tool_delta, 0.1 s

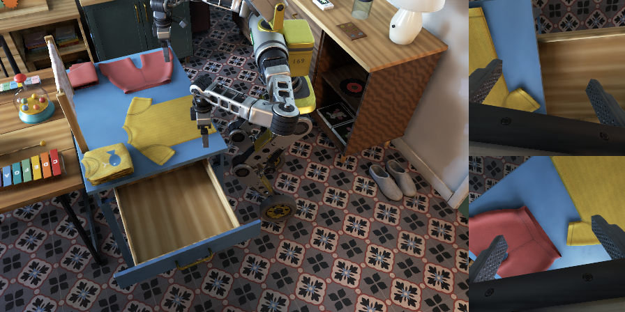R -275 949 1393, 0 100 0, 9 0 -100, 110. L -102 1021 989, 0 100 0, 9 0 -100, 110. Base. Camera 1949, 0 76 65, 100 0 0

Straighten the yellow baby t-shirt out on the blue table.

R500500500 L500500500 B506500510
